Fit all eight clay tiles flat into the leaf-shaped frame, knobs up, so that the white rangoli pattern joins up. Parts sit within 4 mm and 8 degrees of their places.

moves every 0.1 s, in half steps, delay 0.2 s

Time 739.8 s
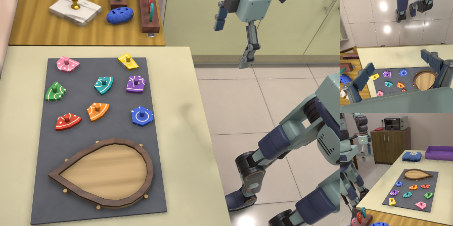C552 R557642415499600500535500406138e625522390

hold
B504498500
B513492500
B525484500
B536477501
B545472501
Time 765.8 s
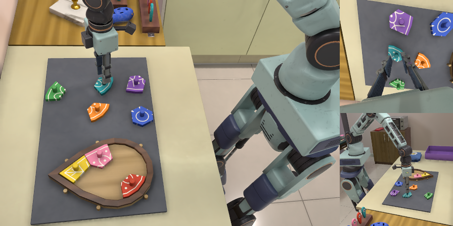C552 R470687425499600500550500414031e532556409

R500530500
R500522500
R500512500500500500469
R500504500
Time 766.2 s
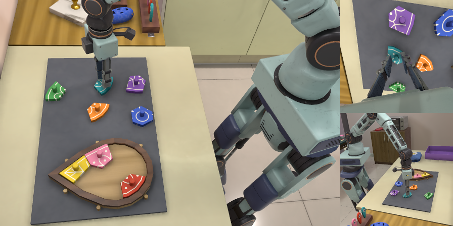C552 R470692425499600500550500414031e530559409

R500502500
hold
hold
R500498500
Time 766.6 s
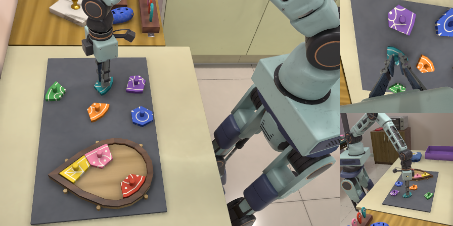C552 R470693425499600500550500414014e530560410

R500494500
R501484498
R504472493500498500500
R511452474500492500500
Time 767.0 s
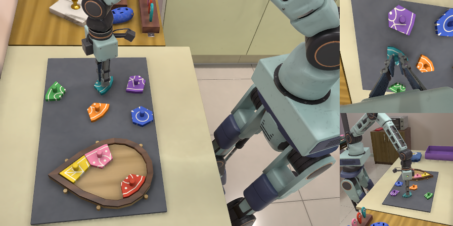C552 R470692425499600500550500414014e530560410

R520436451500486500500
R532444423498480499500
R541466404499474497500
R544484396501470498500
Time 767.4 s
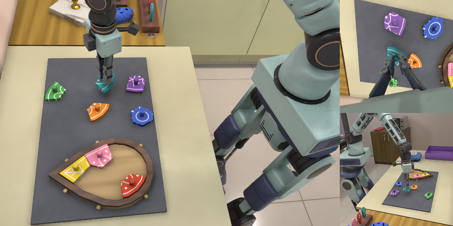C552 R474681417499600500557501418014e535552406

R544494391500470500500
R546500392498470499500
R546502392498470499500
R544500391498470499500
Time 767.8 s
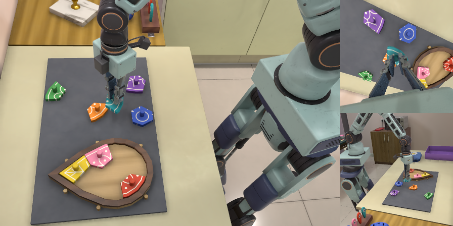C552 R484678394499600500574501432014e542543396

R544500391500472500500
R543502393500472500500
R543508397499472497500
R537520415498476499500
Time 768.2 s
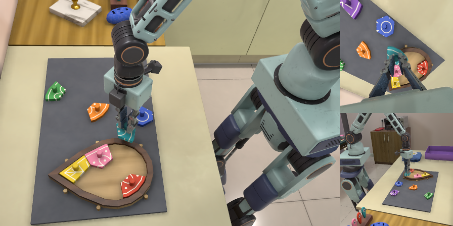C552 R494679370499600500587501450014e546540386

R527530439498482499500
R513528466498490499500
R504522486
hold
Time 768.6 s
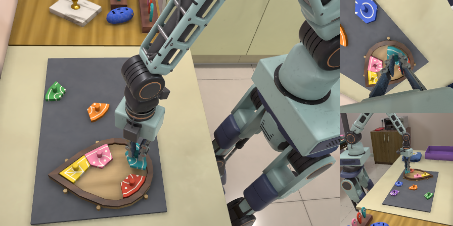C552 R501683354500600499594500465014e546541377

R500502500
hold
hold
R501504503
R501508503499498502500
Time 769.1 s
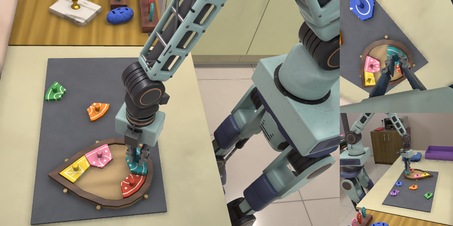C552 R501685353500600499594500465014e545543376

R501512503
R499512502
R500514500
R500514500
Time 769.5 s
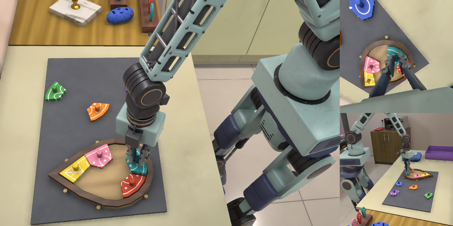C552 R501687353499600498594500466014e544544376

R500512500
R500508500
hold
hold
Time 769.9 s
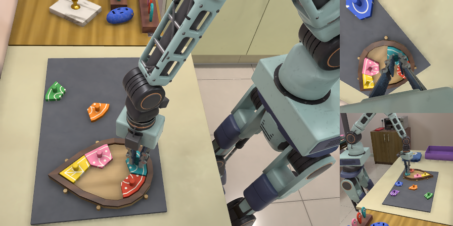C552 R501690353499600499594500466014e542545376

hold
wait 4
R500500500500500500517
R500498500
R500496500
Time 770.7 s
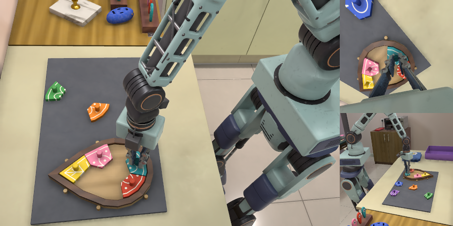C552 R501690353499600499594500466014e542546376

R500492500
R501484503
R500478507500498500500
R501472529500490500500
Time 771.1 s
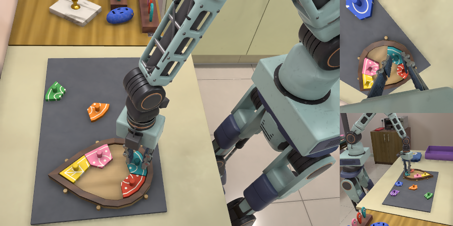C552 R501689353499600499594500466031e543545376

R501470552500480500500
R503478581500470500500
R504492603500464500500
R503502611500462500500
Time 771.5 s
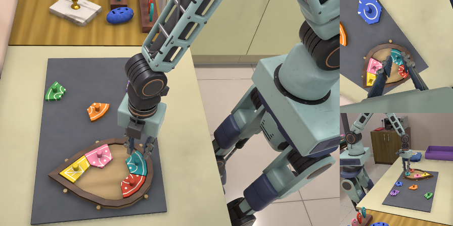C552 R502684359499600499596501473031e546541381

R504504614501460498500
R505510601501464498500
R504518584500470500500
R500520554502480501500
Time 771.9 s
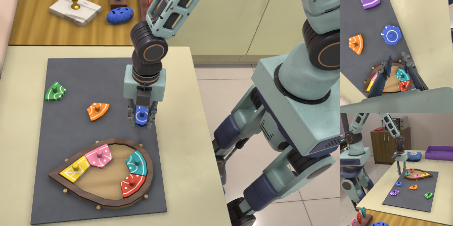C552 R502683383499600499600501502031e547539398

R501514526502490501500
R500508507
hold
hold
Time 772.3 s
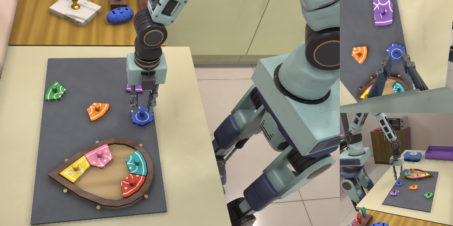C552 R502687396499600499598501518031e546541406

hold
hold
R499508502
R498518503
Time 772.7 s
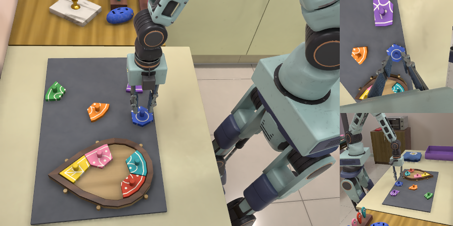C552 R502687396499600499598501518031e546541406

R498526503
R502528501
R503520499
R501510498500500500469
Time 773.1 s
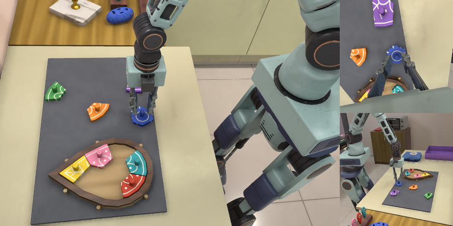C552 R502690396499600499598501518031e543543406

R500504500
R499504502
hold
R500500500
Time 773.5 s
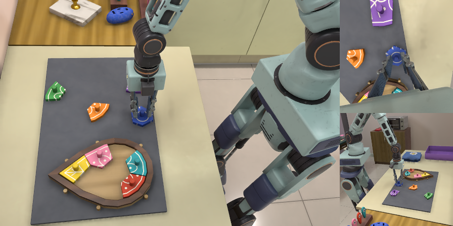C552 R502693396499600499598501518023e541545406

R500498500
R500494500
R501484498500502500500
R500472496500506500500
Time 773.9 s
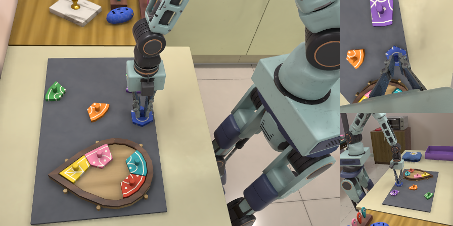C552 R502693396499600499598501518014e541545406

R497452486500522500500
R491438476501542498500
R486446461501566498500
R483464450500584500500
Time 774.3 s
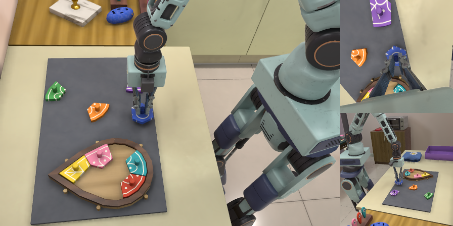C552 R502687395499600499599501510013e546541405

R483484446500592500500
R483494446500594500500
R483502446500594500500
R483500446500596500500
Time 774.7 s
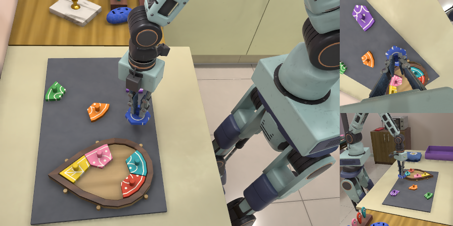C552 R499678385499600500588500453013e549537394

R483500446500596500500
R483500446500594500500
R483500446500594500500
R482498445500596500500
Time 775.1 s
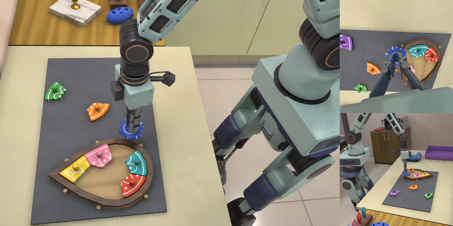C552 R495678373500600500535500406013e548539381

R483500446500596500500
R484502444499596502500
R483504446499592502500
R484506449500590500500
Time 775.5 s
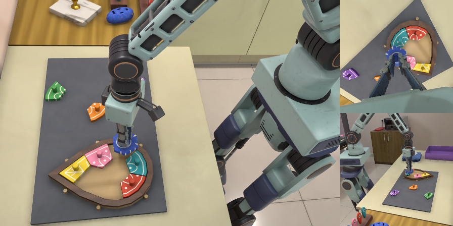C552 R492678361500600499465499406013e549542368

R486520457500576500500
R491530469500556500500
R496528484500530500500
R497520493499512502500
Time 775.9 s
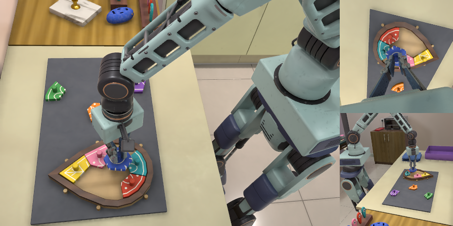C552 R489681350500600499415499447013e549548356

R501512498
hold
hold
hold
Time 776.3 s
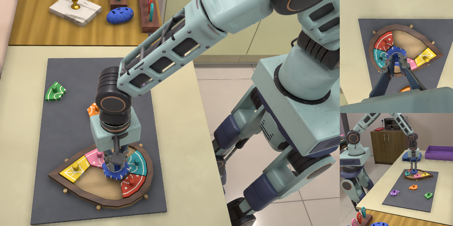C552 R488686348499600499409499460013e548551353

R498504499501500498500
R498508499503502499500
R500512500
R500512500
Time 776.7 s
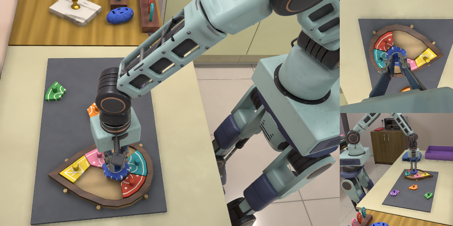C552 R488686347500600499408500460013e547551353

R500514500
R500514500
R500510500
R500506500
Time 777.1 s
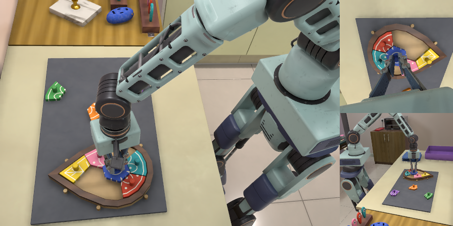C552 R488689347500600500408500460013e546553351

R500504500
hold
hold
R500500500500500500517
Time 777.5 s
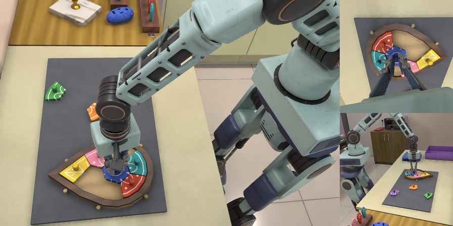C552 R488690347499600500408500460013e546554351

R500498500
R500494500
R499492502
R499484502
R496476507
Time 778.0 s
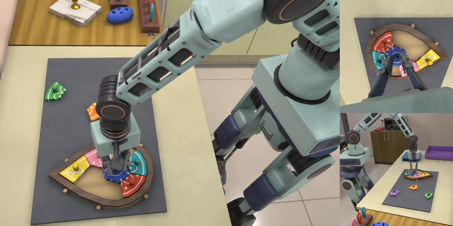C552 R488690347499600500408499460030e546554351

R490470524500498500500
R483470548500496500500
R474480575500496500500
R466492596500494500500
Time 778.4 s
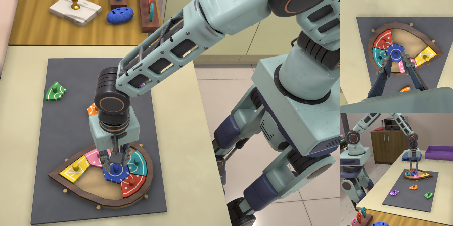C552 R487685350499600500409499460030e547551353

R461500605498494499500e466510549
R461502605498494499500e465514551
R462500606500492500500
R461500605502492501500
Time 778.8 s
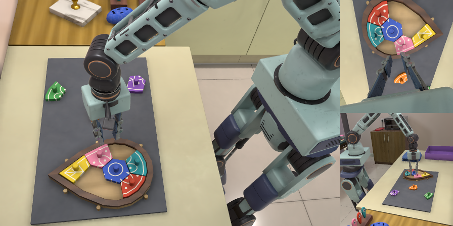C552 R480682369499600499410499456030e542551363

R467510594502494501500
R475518573500496500500
R483518548500496500500
R490514524
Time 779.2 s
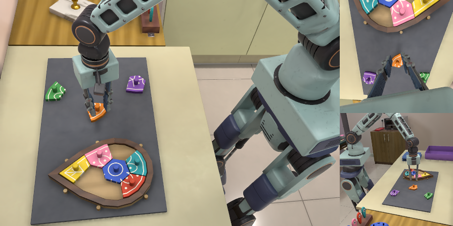C552 R472683391500600500413499451030e534554375

R496508507
hold
R500500500
hold
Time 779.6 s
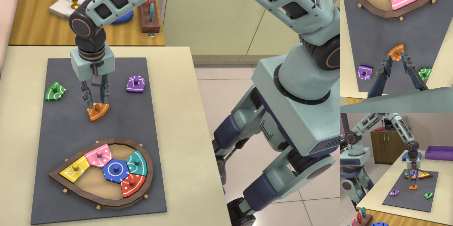C552 R469686398500600499414500450030e531558379

R500502500
R500508500
R501516498
R500526500
R500530500
